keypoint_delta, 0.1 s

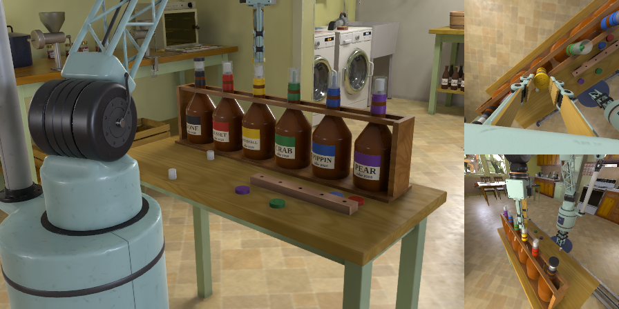R 84 209 1710, 0 100 0, 1 0 -100, 43. Camera 586, -1 32 95, 100 3 0

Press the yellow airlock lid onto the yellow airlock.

R500501500500500492500500510
